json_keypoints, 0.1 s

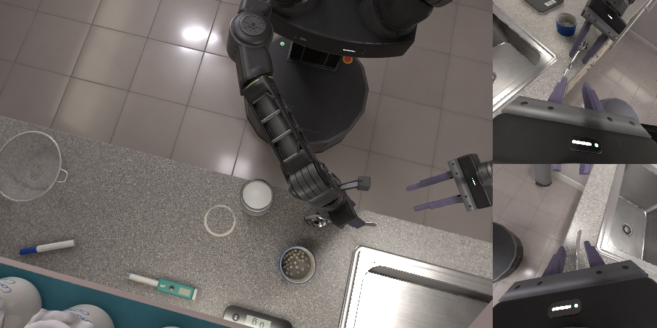R 654 150 48, 3 58 -81, 80 47 37, 44. L 589 266 116, 33 -58 -74, -87 -50 1, 37. Camera 799 -90 968, -21 -5 -98, -25 97 0
{"right": {"points": [649.5, 80.9, 146.3, 628.2, 135.3, 36.7, 679.2, 165.4, 60.3]}, "left": {"points": [549.5, 336.0, 205.0, 564.7, 252.1, 115.9, 613.8, 280.6, 115.5]}}

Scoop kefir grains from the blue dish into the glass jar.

{"right": {"points": [642.2, 76.9, 170.2, 620.2, 131.0, 60.5, 672.2, 161.9, 84.5]}, "left": {"points": [549.5, 336.3, 204.8, 564.8, 252.4, 115.7, 613.8, 280.9, 115.3]}}
